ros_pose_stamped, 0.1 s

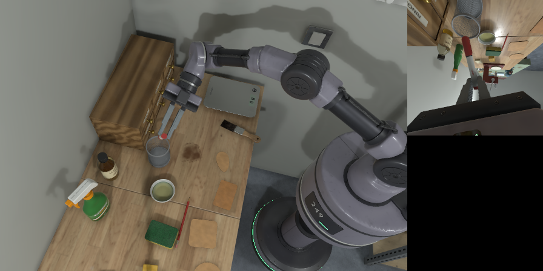R 509 -430 244, 75 47 -46, -63 71 -31, 15. Camera 699 5 1069, -30 -39 -87, -85 52 6
pose: {position: {x: 0.5087, y: -0.4302, z: 0.2442}, orientation: {x: -0.378, y: 0.765, z: 0.052, w: 0.519}}
gripper: {position: 0.0154}

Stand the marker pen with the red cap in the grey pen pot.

pose: {position: {x: 0.5231, y: -0.4398, z: 0.2468}, orientation: {x: -0.305, y: 0.784, z: 0.060, w: 0.538}}
gripper: {position: 0.0001}
